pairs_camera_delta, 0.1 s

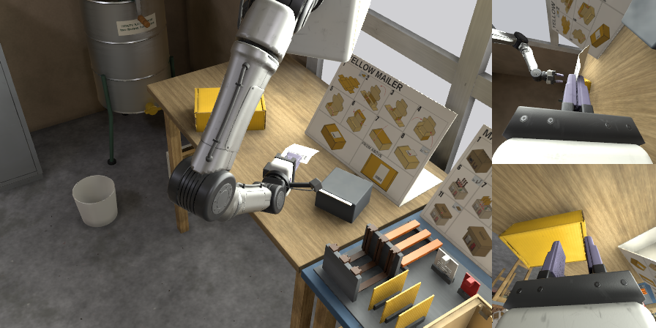R 31 -344 1758, -1 76 65, 100 -3 5, 35. L 127 -13 1400, 44 -55 71, -1 78 62, 0. Base. Camera 1059, 1 -76 -65

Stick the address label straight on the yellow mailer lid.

R: position x=+0 y=+0 z=+0 | L: position x=-24 y=-37 z=+43 rotation rx=-0.8 ry=-3.8 rz=-2.5 grip=-1 | base forward=+0 left=+0 turn_left=+0.0
